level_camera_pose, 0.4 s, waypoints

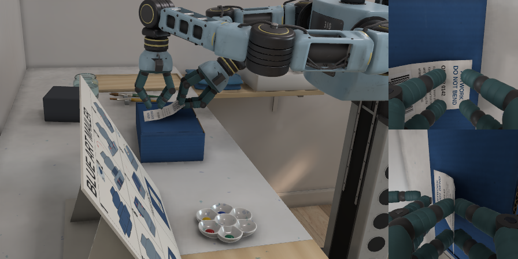R -11 366 1089, -75 65 -13, 64 76 11, 0, tips 19 -5 131, 19 7 130, -19 6 131, -19 -5 131. L -86 362 1063, -2 100 -1, -99 -2 -17, 14, tips 18 15 131, 19 -15 131, -19 -15 131, -19 14 131. Base. Camera 486, 2 38 92, 100 -5 0
R497591522425565487564576511000t500500500i500500500m500500500r500500500 L479591516498600499401498483014t500500500i500500500m500500500r500500500 B500500500

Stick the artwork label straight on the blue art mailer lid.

R498596522425565487564576511000t500510496i500486493m500483491r500516491 L478600519498600500402498483014i500499500r500501500
